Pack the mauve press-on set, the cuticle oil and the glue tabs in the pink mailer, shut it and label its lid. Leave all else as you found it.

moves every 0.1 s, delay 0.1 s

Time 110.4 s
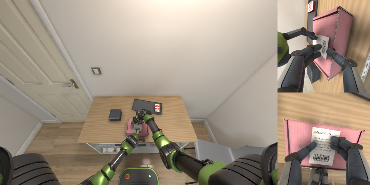C548 R497735359500598517598496519035t500473645i512526647m488525646e542653276 L497732337517557581497582443012t500515646i512486647m488486646e438660236

R501500498 L488489474t500518500i500482500m500481500
R501491496m500504501 L477484476
R500485487 L465479482
R499483476t500498501m500499500 L456476488m500497500
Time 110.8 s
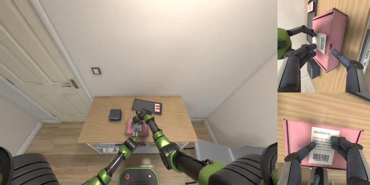C548 R498734358501599517598495519043t500467647i512526647m488528647e543654273 L492729328517557580497582442046t500533646i512469647m488469646e432658226

R500489464t500505499m500498499 L451474492
R501497460t500507498 L450475494i500499500
R501505467 L457478496
R501512479t500503499 L465483497
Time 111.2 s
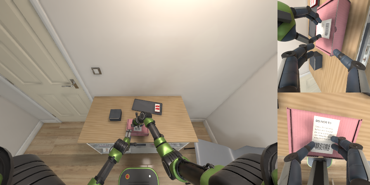C548 R498731348502598518598494519039t500471646i512526647m488526646e547658262 L477720326518557580497582442050t500534646i512467647m488467646e432655214

R500516491 L479489499
R500517497 L489495500
R500512499
hold
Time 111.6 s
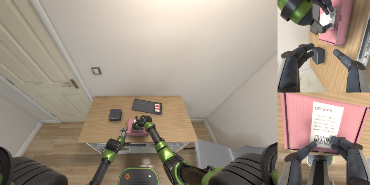C548 R497736344502598517598495519036t500473645i512526647m488526646e547658261 L469717326518557580497582443050t500534646i512467647m488467646e434654211

hold
R502503499t500499501
R502493499
R504481499
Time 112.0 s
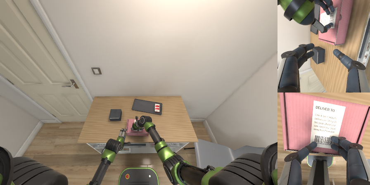C548 R497736345501598517598495519036t500473645i512526647m488526646e547658262 L469717326517557580497582443050t500534646i512467647m488467646e434654211

R513471499
R525467499
R539468497
R549470498
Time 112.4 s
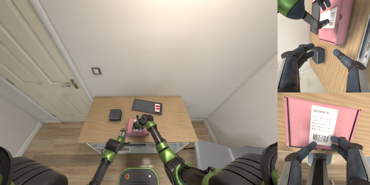C548 R502727344502598517598495519037t500473646i512526647m488526646e550659257 L469717326517557580497582443050t500534646i512467647m488467646e434654210

R554472498
R554474498
R548477498
R539481498
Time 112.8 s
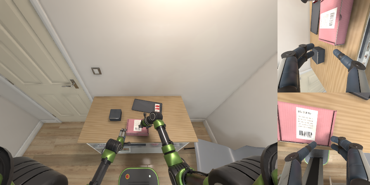C548 R521717344501598518598495519037t500473646i512526647m488526646e553660252 L469717326517557580497582443050t500534646i512467647m488467646e433654211

R524488498
hold
hold
R501499499
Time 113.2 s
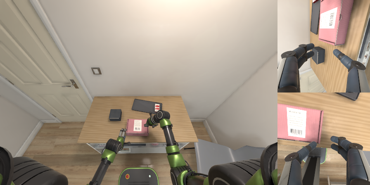C548 R527714343502598517598495519037t500473646i512526647m488526646e553660251 L469717326517557580497582443050t500534646i512467647m488467646e433654211

hold
hold
hold
hold
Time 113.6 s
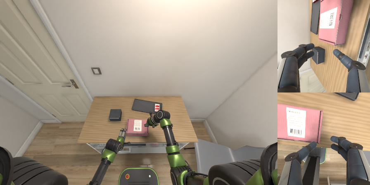C548 R527714343502598517598495519037t500473646i512526647m488526646e554660251 L469717326517557580497582443050t500534646i512467647m488467646e433654211

L500499498
hold
L500499498
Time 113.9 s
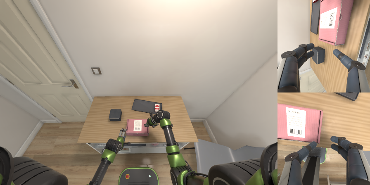C548 R527714343502598517598494519037t500473646i512526647m488526646e553660251 L469717326517557580497582443050t500534646i512467647m488467646e433654211

hold
hold
hold
hold
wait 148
done
